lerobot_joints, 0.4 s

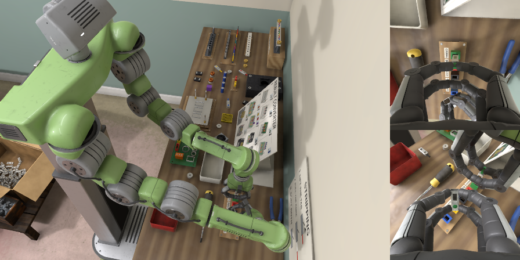R joints 6 38 36 10 101 -159 28, 539 -127 927, -47 52 -71, 74 67 0, 10, tips 18 -13 145, 18 13 146, -18 13 145, -18 -13 146. L joints -28 14 57 34 49 -132 -104, 540 -46 922, 0 0 -100, 100 0 0, 1, tips 18 8 131, 18 -9 129, -18 -14 127, -18 -3 127. Torso joints 729. Base. Camera 472 -605 1990, -11 62 -78, 98 18 0
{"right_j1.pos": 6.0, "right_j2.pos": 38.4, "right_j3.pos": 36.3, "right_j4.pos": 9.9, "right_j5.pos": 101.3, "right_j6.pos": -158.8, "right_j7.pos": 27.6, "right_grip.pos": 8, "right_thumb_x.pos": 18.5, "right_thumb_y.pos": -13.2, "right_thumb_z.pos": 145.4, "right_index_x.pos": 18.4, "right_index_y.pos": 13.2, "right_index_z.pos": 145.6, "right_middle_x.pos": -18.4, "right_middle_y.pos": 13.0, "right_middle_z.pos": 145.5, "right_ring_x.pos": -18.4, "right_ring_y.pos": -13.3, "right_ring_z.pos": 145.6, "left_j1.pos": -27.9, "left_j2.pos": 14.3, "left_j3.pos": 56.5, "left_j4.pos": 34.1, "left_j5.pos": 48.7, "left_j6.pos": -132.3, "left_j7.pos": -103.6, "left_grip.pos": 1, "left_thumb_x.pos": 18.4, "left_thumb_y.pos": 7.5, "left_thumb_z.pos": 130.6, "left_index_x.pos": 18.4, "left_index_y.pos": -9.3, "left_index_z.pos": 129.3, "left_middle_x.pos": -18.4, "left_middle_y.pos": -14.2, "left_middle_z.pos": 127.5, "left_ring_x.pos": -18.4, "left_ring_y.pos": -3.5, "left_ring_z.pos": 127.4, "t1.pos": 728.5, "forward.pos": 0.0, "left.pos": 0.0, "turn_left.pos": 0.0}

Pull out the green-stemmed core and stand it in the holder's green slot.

{"right_j1.pos": 6.0, "right_j2.pos": 38.4, "right_j3.pos": 36.3, "right_j4.pos": 9.9, "right_j5.pos": 101.3, "right_j6.pos": -158.8, "right_j7.pos": 27.6, "right_grip.pos": 0, "right_thumb_x.pos": 18.4, "right_thumb_y.pos": 9.9, "right_thumb_z.pos": 133.1, "right_index_x.pos": 18.4, "right_index_y.pos": -19.8, "right_index_z.pos": 125.8, "right_middle_x.pos": -18.4, "right_middle_y.pos": -19.8, "right_middle_z.pos": 125.8, "right_ring_x.pos": -18.4, "right_ring_y.pos": 20.4, "right_ring_z.pos": 125.7, "left_j1.pos": -27.8, "left_j2.pos": 14.3, "left_j3.pos": 54.1, "left_j4.pos": 35.0, "left_j5.pos": 46.9, "left_j6.pos": -129.6, "left_j7.pos": -105.5, "left_grip.pos": 0, "left_thumb_x.pos": 18.4, "left_thumb_y.pos": -6.6, "left_thumb_z.pos": 119.5, "left_index_x.pos": 18.4, "left_index_y.pos": 9.7, "left_index_z.pos": 115.3, "left_middle_x.pos": -18.4, "left_middle_y.pos": 1.6, "left_middle_z.pos": 118.6, "left_ring_x.pos": -18.4, "left_ring_y.pos": -18.8, "left_ring_z.pos": 115.0, "t1.pos": 728.5, "forward.pos": 0.0, "left.pos": 0.0, "turn_left.pos": 0.0}
